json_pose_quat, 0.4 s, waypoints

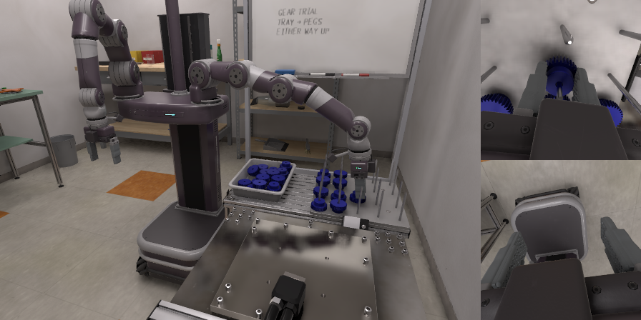R 333 -106 131, 0 0 -100, 0 -100 0, 94. L 154 786 41, 3 15 -99, 99 -10 1, 34. Base. Camera 1087 691 524, -87 -31 -39, -33 94 -2
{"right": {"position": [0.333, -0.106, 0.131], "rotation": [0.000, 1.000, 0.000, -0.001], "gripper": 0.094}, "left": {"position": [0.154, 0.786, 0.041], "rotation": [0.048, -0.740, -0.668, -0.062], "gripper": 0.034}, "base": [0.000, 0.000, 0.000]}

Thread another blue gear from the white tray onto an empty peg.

{"left": {"position": [0.155, 0.787, 0.033], "rotation": [0.050, -0.740, -0.668, -0.065], "gripper": 0.049}, "base": [0.000, 0.000, -0.001]}
